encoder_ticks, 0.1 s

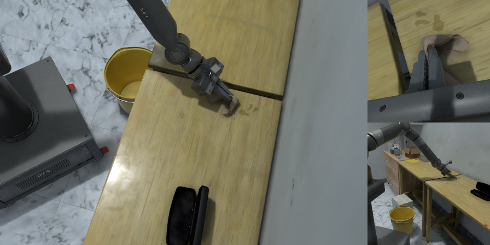R joints 13 67 -32 86 4 -12 -145, 673 -502 708, 44 -64 -63, -82 -57 1, 3. Camera 271 -885 1700, 22 34 -91, 86 -50 2
2201,2810,1687,3026,2092,1907,403,3

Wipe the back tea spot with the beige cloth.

2217,2812,1696,3017,2081,1904,405,0
